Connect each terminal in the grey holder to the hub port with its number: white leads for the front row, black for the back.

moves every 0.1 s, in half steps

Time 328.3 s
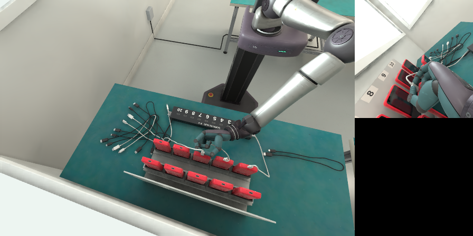C563 R512649288449505414414499551000t518535606i518556609m507545563r490543556l478542551e609581344

R503506502505482514500
R503506502499498514500
R505508504493510512500
R502506504490514503500
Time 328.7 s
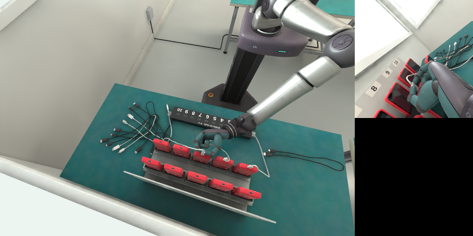C563 R512649288454503411412492546000t518535606i518556609m507545563r490543556l478542551e611585344

R499506504492510494500
R499506504494506491500
hold
hold
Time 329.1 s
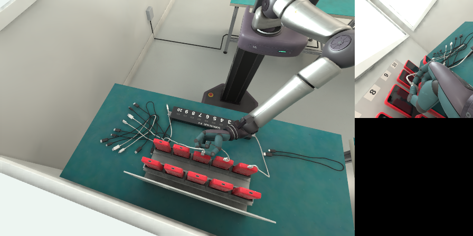C563 R512649288450500414414496550000t518535606i518556609m507545563r490543556l478542551e610584344

R499506502500500497500
hold
hold
R500504500504500498500
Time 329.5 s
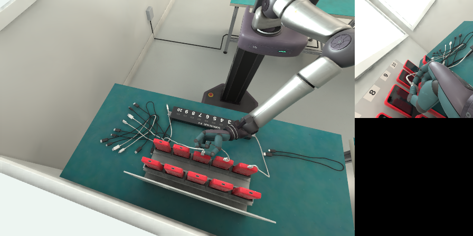C563 R512649288450501414414497550000t518535606i519556609m507545563r490543556l478542551e610584344

R498504499507500498500
R498502499511500496500
R498502496512500497500t499516492i505480483
R498502496514500495500
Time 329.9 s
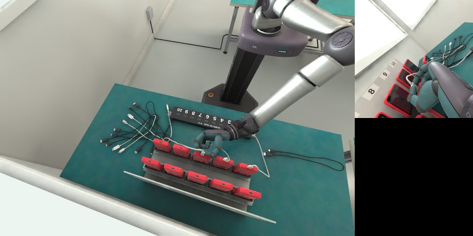C563 R512649287449505414414496550000t518535606i519556608m507545563r490543556l478542551e610582344

R498504496514500495500
R500504497515500493500
R500504497515498496500
R500504500512492501500
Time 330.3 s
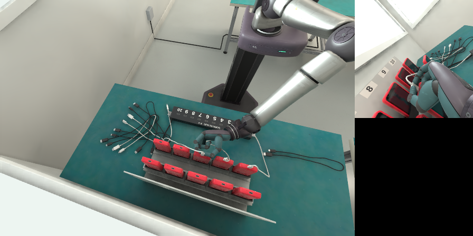C563 R512649287450512414414494550000t518535606i519556608m507545563r490543556l478542551e609579345

R500506500505486506500
R502506501496492509500e511532496
R502506504488504509500
R502508504485516504500
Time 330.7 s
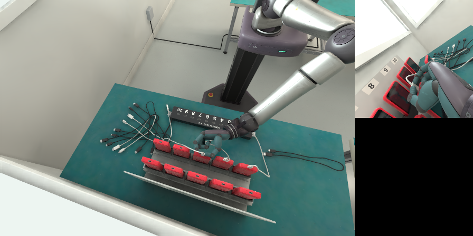C563 R512649286453511413412491547000t518535606i519556608m507545563r490543556l478542551e610582344

R501508506485520497500
R498508503490510490500
R496506502496496485500
R496506502505484484500
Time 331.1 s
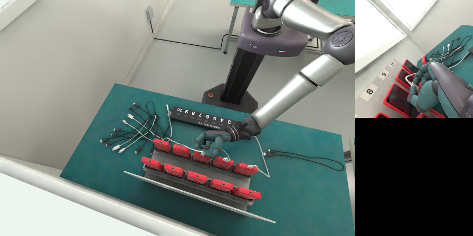C563 R512649287447507415415497553000t518535606i519556608m507545563r490543556l478542551e609581344

R497506500511480488500
R499506502515490496500
R500506500515502503500
R502508501507508508500e508514499
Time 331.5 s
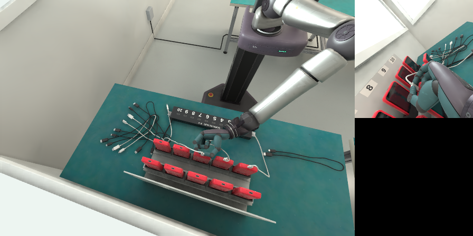C563 R512649287453514413412497547000t518535606i519556608m507545563r490543556l478542551e609579345

R503508502497508508500e508526496
R502508504494504505500e510524497
hold
hold
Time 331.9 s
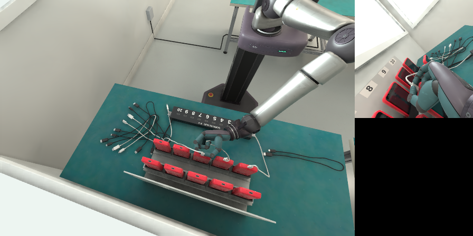C563 R512649287450511414414495550000t518535606i519556608m507545563r490543556l478542551e610581344

hold
hold
R500508503492498501500
R501508506485494504500t499517492
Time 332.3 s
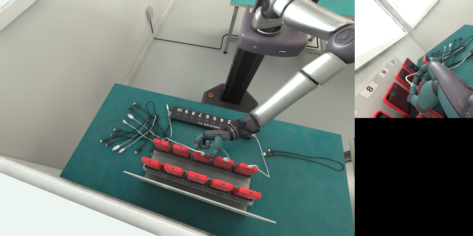C563 R512649287450509414413495550000t518535606i519556608m507545563r490543556l478542551e611581344

R499508504484486498500
R496508505492478491500
R495508504501482486500
R496508502508492486500
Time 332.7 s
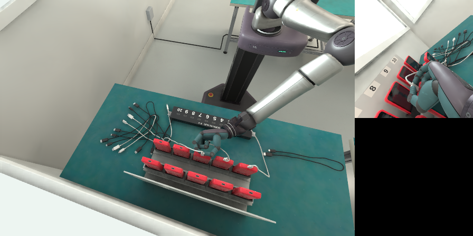C563 R512649287458507410409500542001t518535606i519556608m507545563r490543556l478542551e611583344

R498508499514510491500
R501508498518524496500
R504508498519530504500
R504508498518526509500
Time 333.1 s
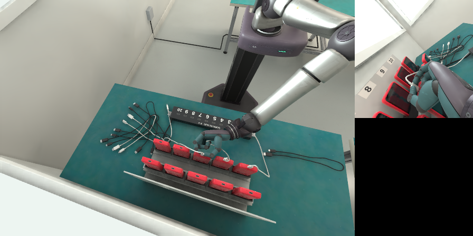C563 R512650287449515415414497551000t518535606i519556608m507545563r490543556l478542551e610579345

R504510501512512514500e510524497
R503510502507496515500e518540496
R502510504497480515500
R501510506491468513500
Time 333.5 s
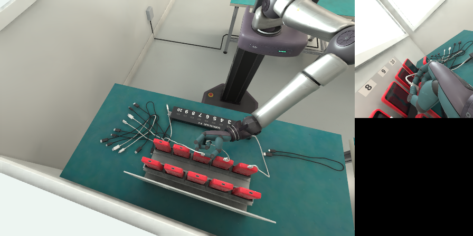C563 R512650286449513415414490550000t518535606i519556608m507545563r490543556l478542551e612582344

R501512506487470508500
R500512507483478503500
R501512506484498495500
R499510504487512491500
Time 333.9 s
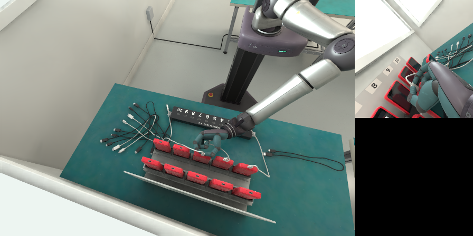C563 R512650287457505410410492543001t518535606i519556608m507545563r490543556l478542551e614588344

R500510503498516489500
R499508502507512490500
R499508502510506493500
hold
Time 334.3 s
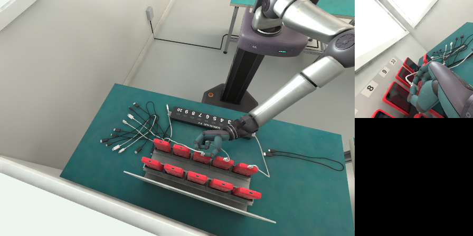C563 R512650287451509413413495548000t518535606i519556608m507545563r490543556l478542551e613585344

hold
hold
hold
hold
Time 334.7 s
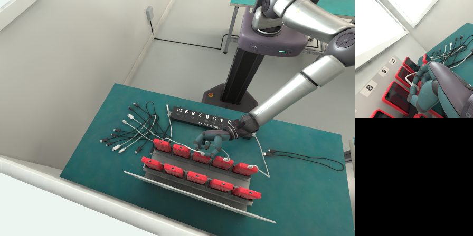C563 R512650287451510413413495548000t518535606i519556608m507545563r490543556l478542551e613584344

hold
hold
R499508502
R499510502
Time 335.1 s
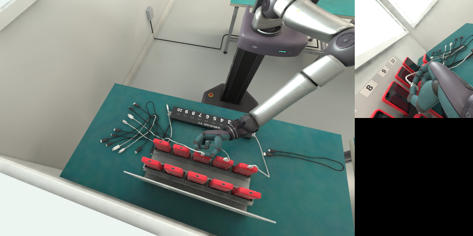C563 R512650287451510413413495548000t518535606i519556608m507545563r490543556l478542551e613584344

R500512503498500499500
R500510503
hold
R500510503500500500500
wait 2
Rt498517491
hold
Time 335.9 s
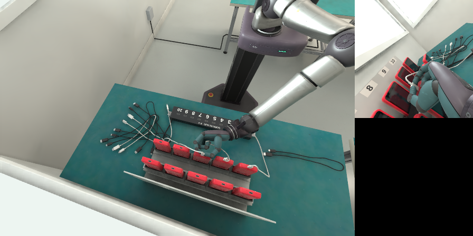C563 R512650287451509413413495549000t518535606i519556608m507545563r490543556l478542551e612584344

hold
R500504503
R499498504t498513494i503484488
Rt499504498i501494496
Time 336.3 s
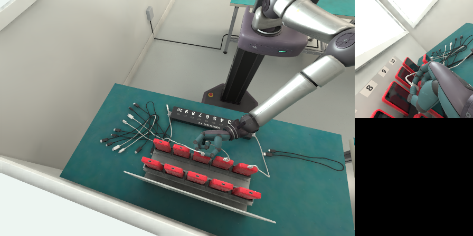C563 R512650287451510413413495549001t518535606i519556608m507545563r490543556l478542551e613584344

R498498503t500499500i500501500
Rt500497500i499503500
Rt500495500i500505499
Rt499491501i499510499m500499505r500498503l501499504
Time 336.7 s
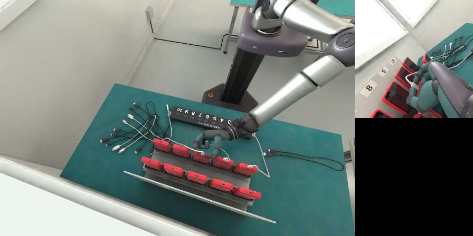C563 R512650287451510413413495548007t518530606i518560608m507545563r490543556l478542551e613584344

Rt499492502m500499506r500499503l500499503
Rt499498500i499505500m500500506r500498506l501498505
R500498503t500502499m499500506r500499504l500500503
R504494511i500499500m499500505r500500504l500501503
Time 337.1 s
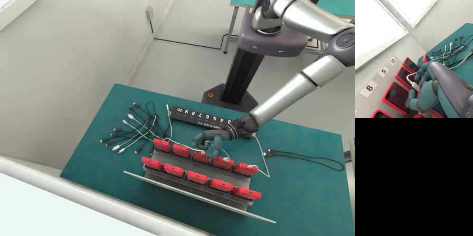C563 R512650287451509413413495548014t517526606i517567608m506544571r490541562l478540556e613584344

R513490519m500500504r500500502l500500502e522492507
R527480530m500500502r500500502
R543472536
R555464533r500500502l501500501
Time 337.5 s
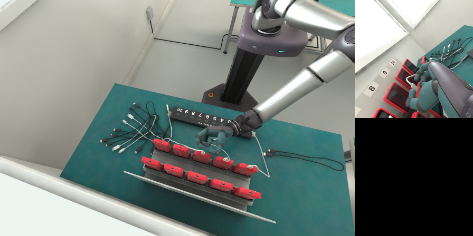C563 R516647291451510413413495548013t517527606i517567608m506544574r490541565l478540558e617581346

R560460527l501500501
R545468516r500499501
R527480510l500499501
hold
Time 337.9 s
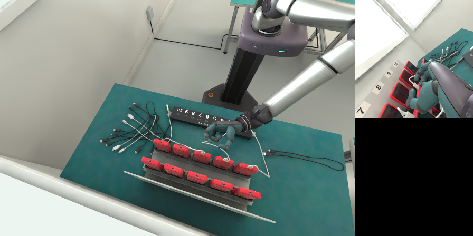C563 R523643293451509413413495548013t517527606i517567608m506544574r490540566l478539559e622575349

hold
hold
R510480534i500499500
R517464562t500503500i500497499m500500499r500500499l501500499
R518462563t500500501i500499500m500500501r501500500l501500500
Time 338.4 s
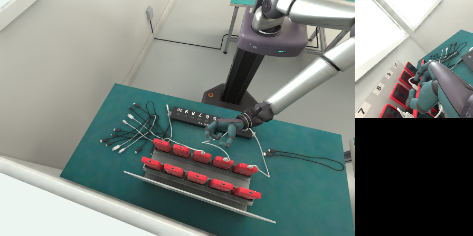C563 R524641296451510413413495548012t517528606i517566608m506544574r490540566l478539560e624573350

Rt500501500m500500501r501500500
R503488520m500500501r500500501
hold
hold
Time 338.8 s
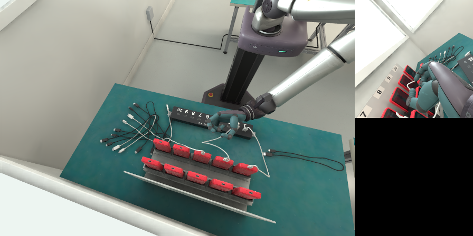C563 R526638301451510413413495548010t517529606i518566608m506543574r490540566l479539560e626569352

Rt500499500
hold
B500494500
B500484500
B499470500
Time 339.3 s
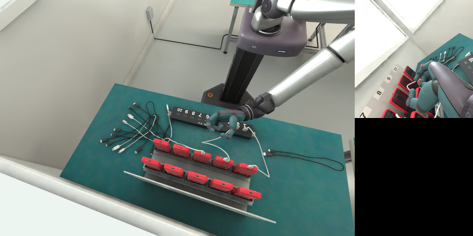C563 R524638302451509413413495548011t517528606i518566608m506543574r490540566l479539560e624569353

B498458500
B498448500
B498441500
B498435500
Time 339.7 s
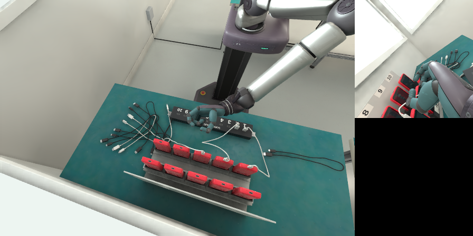C563 R505638309451509413413495549011t517528606i518566608m506543574r490540566l479539560e605569359

B498432500
B498431501
B498433501
B498437500
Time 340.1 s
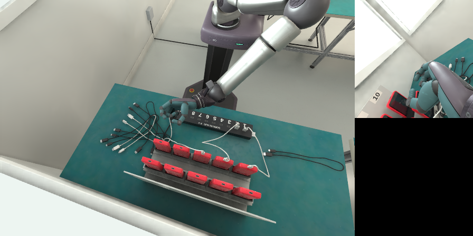C563 R478638318451509413413495548011t517528606i518566608m506543574r490540566l479539560e578569368

R500498503 B498444500
B498452500
B499462500
B499473500
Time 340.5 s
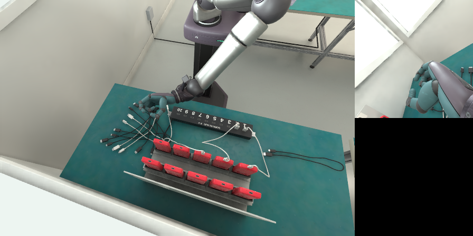C563 R458638324451509413413495548011t517528606i518566608m506543574r490540566l479539560e559569375

B500486500
hold
hold
hold
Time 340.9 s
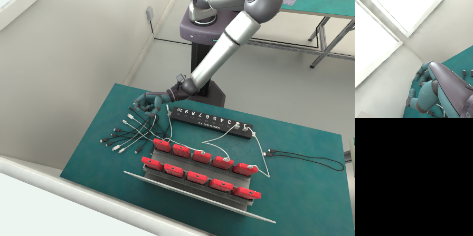C563 R456638325451509413413495548011t517528606i518566608m506543574r490540566l479539560e556569376

hold
hold
R495496514508488496500
R492496524519476491500
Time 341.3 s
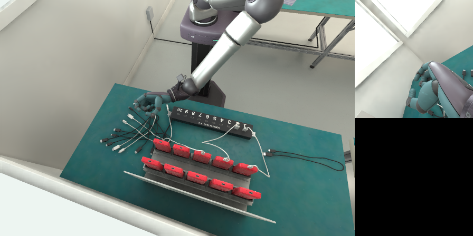C563 R456638325452510413412495548011t517528606i518566608m506543574r490540566l479539560e556569376

R491498536528466489500
R489506542534462488500
R488512546535460489500
R488518546537460490500
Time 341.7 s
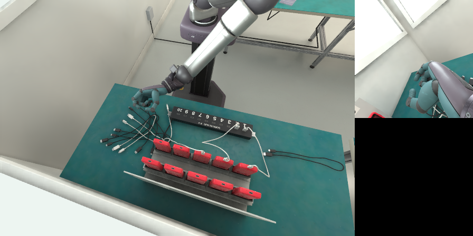C563 R455639330469526408405494530011t517528606i518566608m506543574r490540566l479539560e551562377

R490520547536458492500
R492522548538458493500
R490524550538458496500
R492526548538458498500
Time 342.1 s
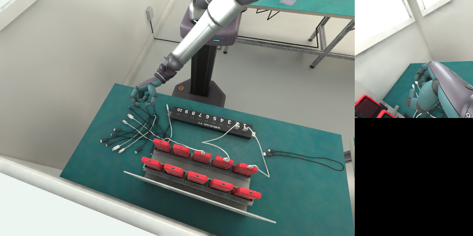C563 R454643337490544411401494508011t517528606i518566608m506543574r490540566l479539560e540555378

R492528548539458501500e431482499
R492530548538458503500e438490497
R492530548538458506500e444498496
R492530548537458507500e449504495
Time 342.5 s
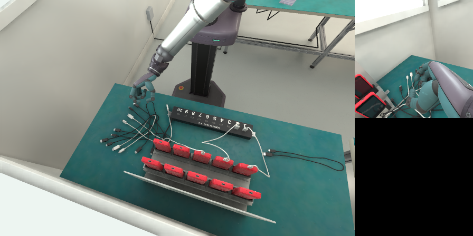C563 R454648344507561421401493485011t517528606i518566608m506543574r490540566l479539560e530553377

R492532548537458510500e454510491
R493534547537458510500e461516489
R493534547535458513500e468524486
R494536545534458515500e472530484
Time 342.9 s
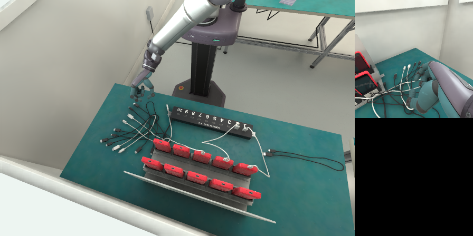C563 R453653352519576438407493463011t517528606i518566608m506543574r490540566l479539560e524555376

R494536545534458518500e480534483
R495536544533458519500e484538481
R496538542532458521500
R496538539529460524500
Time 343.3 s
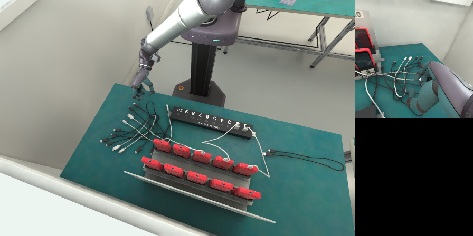C563 R452659359523587457419493442011t517528606i518566608m506543574r490540566l479539560e521560373

R498540540527460525500
R499540539525460526500
R500542537524458528500e507560478
R500542534523458529500
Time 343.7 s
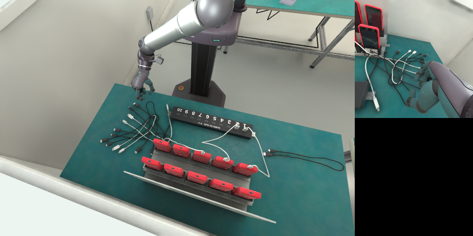C563 R452666365518595474434492426011t517528606i518566608m506543574r490540566l479539560e521568370

R499544532522458531500
R501544528519460531500
R501552528516462532500
R502558524514468528500e511576486
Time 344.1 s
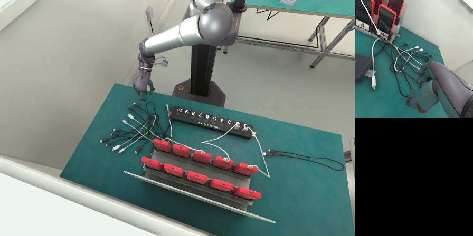C563 R452673370506599487453492412011t517528606i518566608m506543574r490540566l479539560e523577367

R501548518509478519500e509560487
R502530511504488511500
hold
hold
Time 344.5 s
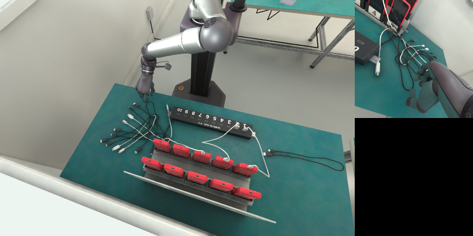C563 R452679372499600492462492408011t517528606i518566608m506543574r490540566l479539560e524585366

hold
hold
hold
R496528502
R494552501499500502500
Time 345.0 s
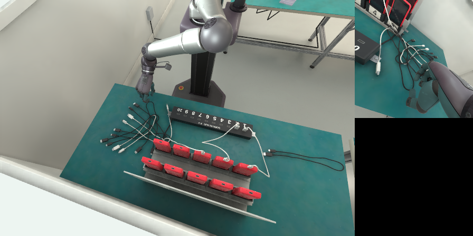C563 R452680372499600491462492408011t517528606i518566608m506543574r490540566l479539560e524585366

R493566502
R496558502e485548497
R498540503
hold
